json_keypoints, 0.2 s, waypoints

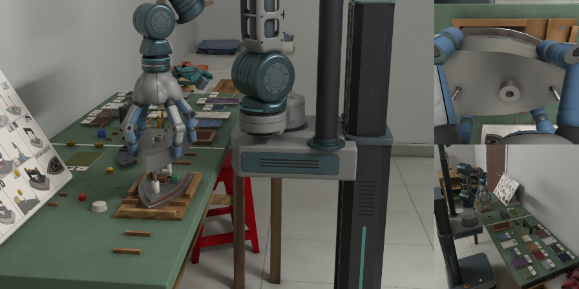R 299 325 121, 0 -1 -100, 70 71 0, 125, tips 0 -82 158, 62 0 158, 0 62 158, -83 0 159. Base. Camera -12 1470 493, 15 -94 -31, -99 -15 -2
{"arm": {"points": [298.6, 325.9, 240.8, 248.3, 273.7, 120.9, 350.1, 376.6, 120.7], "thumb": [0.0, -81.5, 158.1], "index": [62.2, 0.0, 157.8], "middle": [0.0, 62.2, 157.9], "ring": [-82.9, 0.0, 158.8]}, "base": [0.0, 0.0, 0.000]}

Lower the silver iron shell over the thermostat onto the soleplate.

{"arm": {"points": [298.4, 325.8, 219.1, 253.0, 279.1, 99.2, 344.9, 370.8, 99.0], "thumb": [0.0, -66.5, 160.3], "index": [35.1, 4.0, 153.8], "middle": [1.0, 35.2, 154.5], "ring": [-57.9, 4.0, 161.8]}}
